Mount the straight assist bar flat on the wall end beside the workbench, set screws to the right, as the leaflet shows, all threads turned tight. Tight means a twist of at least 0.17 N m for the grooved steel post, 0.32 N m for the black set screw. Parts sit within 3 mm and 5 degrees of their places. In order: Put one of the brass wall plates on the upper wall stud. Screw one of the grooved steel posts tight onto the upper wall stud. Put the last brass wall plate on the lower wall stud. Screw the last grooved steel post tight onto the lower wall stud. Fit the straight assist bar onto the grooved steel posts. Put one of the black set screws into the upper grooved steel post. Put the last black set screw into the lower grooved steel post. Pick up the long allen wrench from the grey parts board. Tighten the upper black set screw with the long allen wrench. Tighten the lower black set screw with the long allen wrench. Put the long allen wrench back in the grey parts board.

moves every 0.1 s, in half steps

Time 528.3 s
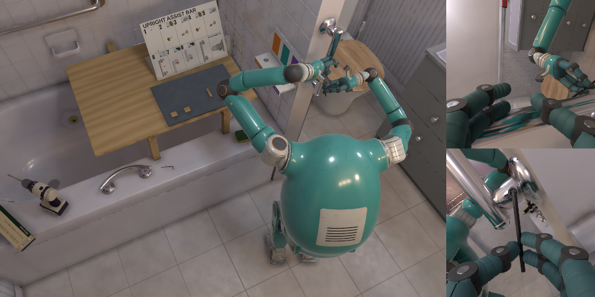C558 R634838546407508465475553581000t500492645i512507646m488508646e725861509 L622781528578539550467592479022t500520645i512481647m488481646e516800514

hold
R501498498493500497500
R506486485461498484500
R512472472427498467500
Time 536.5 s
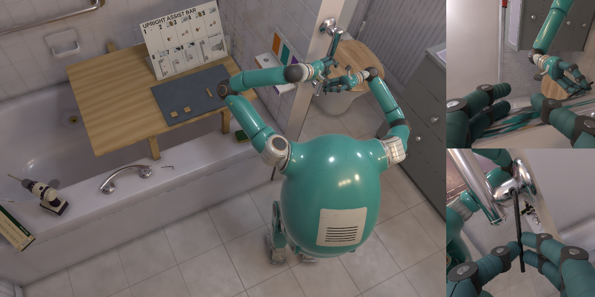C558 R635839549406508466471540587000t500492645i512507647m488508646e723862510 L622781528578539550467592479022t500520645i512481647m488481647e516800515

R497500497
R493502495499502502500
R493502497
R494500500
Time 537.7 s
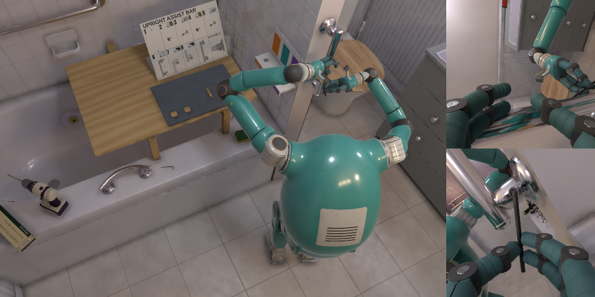C558 R633838546407507465474553581000t500492645i512507647m488508646e725861509 L622781528578539550467592479022t500520645i512481647m488481646e516800515

hold
R506486485462500482500
R512470470423500466500
R512460470409500459500 Lm500500501
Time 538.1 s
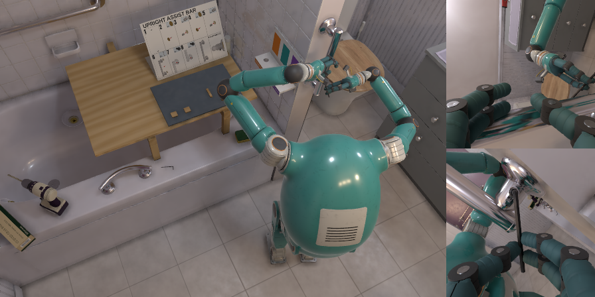C558 R635834542408509462485581556000t500492645i512507647m488508646e729857509 L622781528578539550467592479022t500520645i512481647m488481646e516800515

R509456478406500461500e534434506
R505450487406500461500 Lm500499501
R502448494409500459500
R498450504409500459500
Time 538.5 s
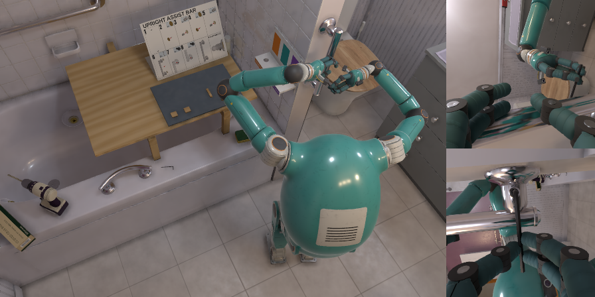C558 R636823539411508456514599491000t500492645i512507647m488508646e734843511 L622781528578539550467592479022t500520645i512481647m488481647e516800514

R495452513406500461500
R491454522406500461500
R488460528410500460500
R488470528425500466500
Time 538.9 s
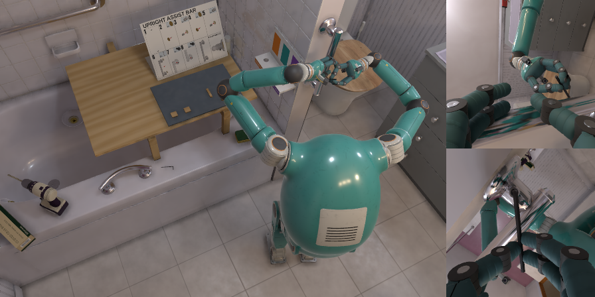C558 R635814544413503452539564434000t500492645i512507647m488508646e732832517 L622781528578539550467592479022t500520645i512481647m488481647e516800514

R491480522443502476500
R495490513469502487500e494482508
hold
R504498502498500499500
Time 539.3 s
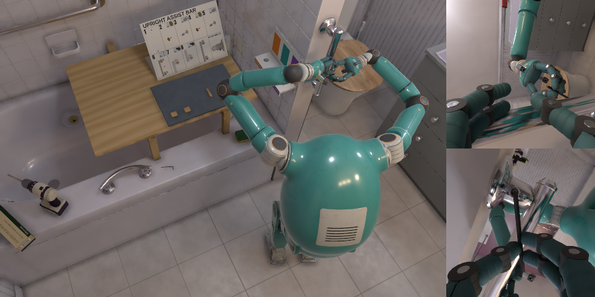C558 R633812546412501452543546423000t500492645i512507647m488508646e730828519 L622781528578539550467592479022t500520645i512481647m488481647e516800514

R506500502
R511500505 Lm500500499
R516502503509500504500
R519516486548500520500
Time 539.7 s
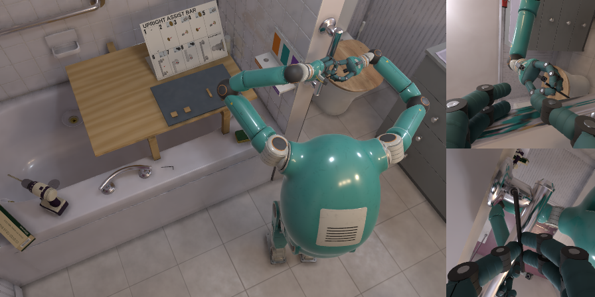C558 R636812547412502452542552426000t500492645i512507647m488508646e731828518 L622781528578539550467592479022t500520645i512481647m488481646e516800515

R515536469586500538500
R513548469604500546500
R509554478611500546500e514554471
R505558489611500546500e504558476 Lm500500501
